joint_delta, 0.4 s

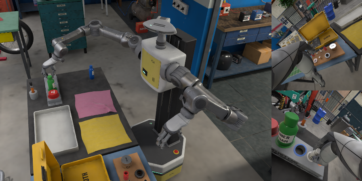R joints 62 83 -67 81 -102 45 -150, 689 -492 72, 4 0 -100, 98 -17 4, 19, tips 16 33 134, 25 68 136, 7 68 135, -11 62 132. L joints -26 75 60 131 88 -90 23, 381 556 246, 0 0 -100, -100 0 0, 104, tips 9 10 133, 25 -112 135, 6 -113 135, -11 -113 131. Torso joints 614. Base. Camera 930 1114 1108, -42 -67 -61, -86 51 3

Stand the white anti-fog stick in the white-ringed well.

R499499499499500500500504t500497500i500502500m500502500r500502500 L500501499500500500500500 B500500500
